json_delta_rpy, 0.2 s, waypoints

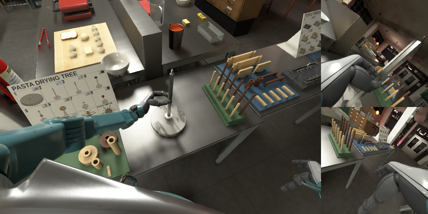R 329 -378 194, 8 15 -99, 87 -50 0, 96, tips 15 -12 123, 21 106 124, 4 106 125. L 543 104 196, 27 -96 -1, -96 -27 1, 11, tips 14 -34 124, 20 -59 125, 4 -60 125. Base. Camera 89 19 768, 56 16 -81, 27 -96 0

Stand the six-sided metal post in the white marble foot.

{"right": {"position": {"x": -0.2, "y": 0.1, "z": 0.1}, "thumb": {"thumb_x": 0.0, "thumb_y": 0.1, "thumb_z": 0.0}}, "left": {"position": {"x": -0.5, "y": -0.6, "z": -5.2}, "rotation": {"roll": 0.0, "pitch": 0.1, "yaw": 0.1}, "grip": 0.00, "thumb": {"thumb_x": 3.2, "thumb_y": -22.1, "thumb_z": -8.1}, "index": {"index_x": -0.5, "index_y": 13.6, "index_z": -5.1}, "middle": {"middle_x": 0.0, "middle_y": 7.8, "middle_z": -3.1}}, "base": {"forward": 0.0, "left": -0.1, "turn_left": 0.0}}
